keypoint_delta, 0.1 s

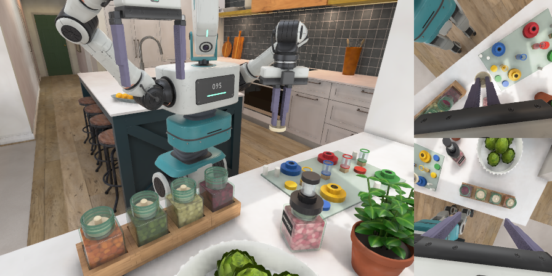R -118 92 569, 0 100 0, -76 0 -66, 128. L 224 257 740, 0 100 0, 100 0 4, 15. Base. Camera 500, 0 39 92, 100 0 0

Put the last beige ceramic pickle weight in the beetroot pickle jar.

R500500500 L500500499495500500505500501 B500500499
